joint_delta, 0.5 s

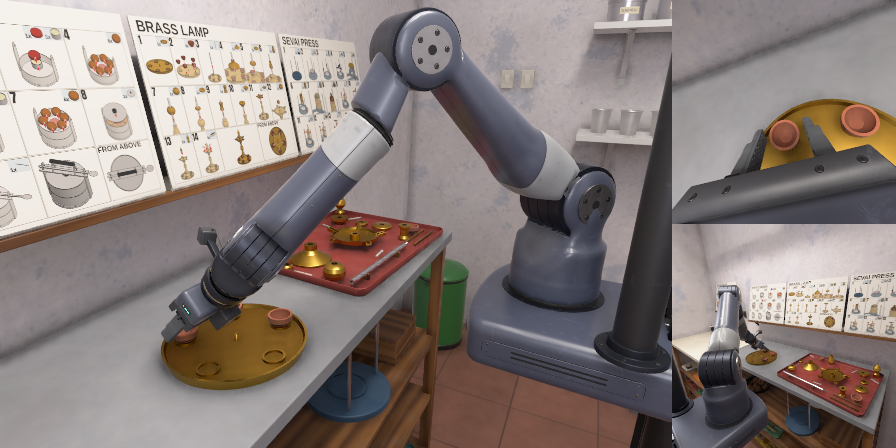R joints -50 58 76 -72 35 -72, 550 393 40, 71 0 -70, 0 -100 0, 54. Torso joints 479. Base. Camera 1 829 427, 49 -81 -31, -85 -52 0

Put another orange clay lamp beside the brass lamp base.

R568412557543513450504
